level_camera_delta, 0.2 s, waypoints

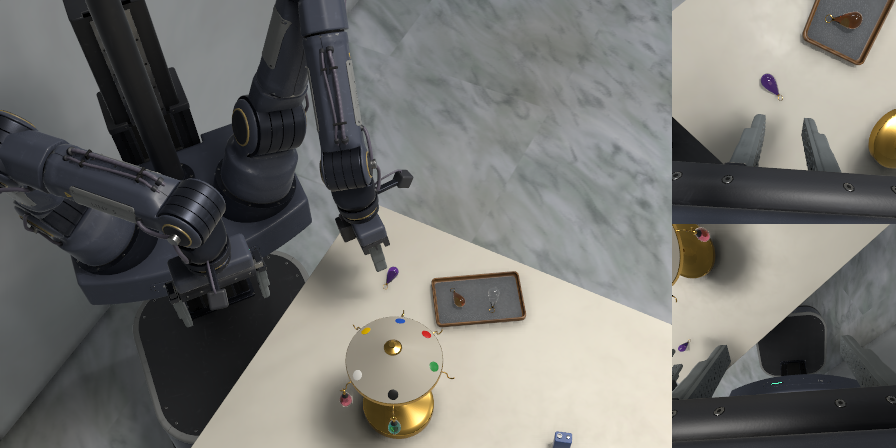R -274 1125 687, 0 100 0, -93 0 -36, 110. L -58 1323 890, 15 98 -10, 33 -15 -93, 36. Camera 1424, -8 81 59, 100 10 0

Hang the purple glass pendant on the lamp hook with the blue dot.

R500500500500500500500 L503499503496467506500
